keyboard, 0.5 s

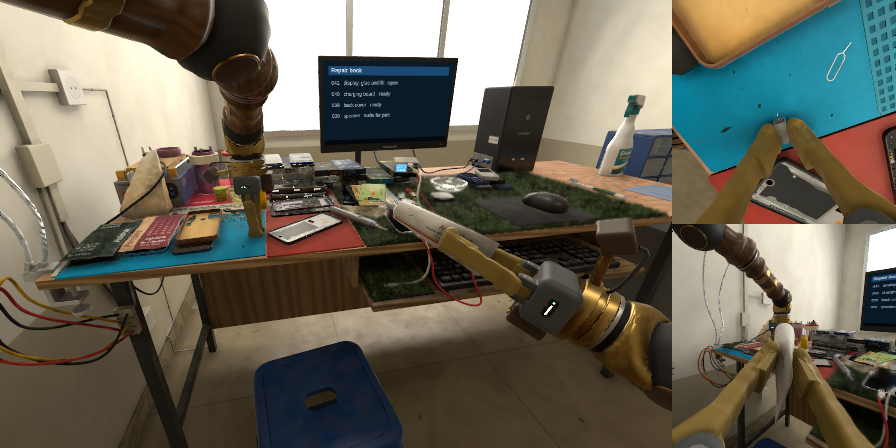R 141 159 314, -73 -28 62, 58 22 78, 10. L -172 255 570, 0 100 0, -8 0 100, 8. Camera 1031, 0 40 92, 100 1 0

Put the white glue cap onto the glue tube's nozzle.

R> x2 L> d2 r20 s1 i1 q1 l1 x3
